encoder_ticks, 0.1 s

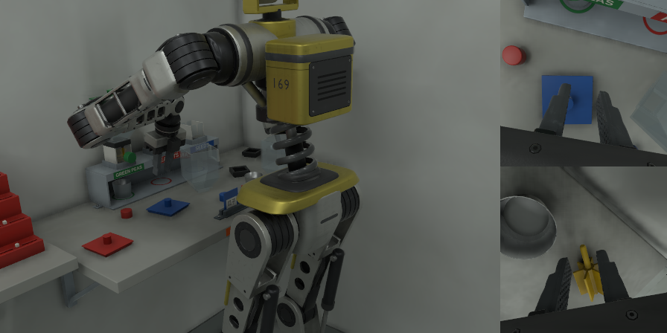R joints 55 53 -75 61 74 -85 42, 425 -456 52, -26 -11 -96, -52 -82 24, 30. L joints 57 25 -81 103 43 -88 81, 435 59 113, 29 3 -96, 10 -100 0, 30. Torso joints 462. Base. Camera -812 870 610, 70 -64 -32, -69 -73 -4
2678,2652,1195,2743,2887,1082,2530,30,2701,2328,1123,3217,2542,1044,2975,30,462,0,0,2048

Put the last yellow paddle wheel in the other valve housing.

2653,2641,1192,2724,2878,1114,2524,30,2701,2329,1122,3217,2542,1044,2975,30,462,0,0,2048
